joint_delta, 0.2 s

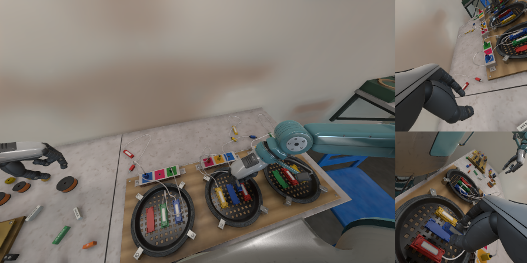R joints 68 80 -82 140 87 -47 -32, 294 -201 75, 0 -1 -100, 8 100 -1, 5, tips 15 33 124, 16 60 125, 7 45 63. L joints 102 84 -93 112 111 -58 -38, 438 329 169, 0 0 -100, -50 86 0, 14, tips 15 -26 124, 15 -67 126, 6 -44 74. Torso joints 264. Base. Head -16 48. Camera 162 -21 525, 64 -18 -74, -27 -96 0

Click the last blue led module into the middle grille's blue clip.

R500470424500432532497495t501510497i502490496m500500500 L501501501501500499501499t500500499i501500499m500500500 E501500
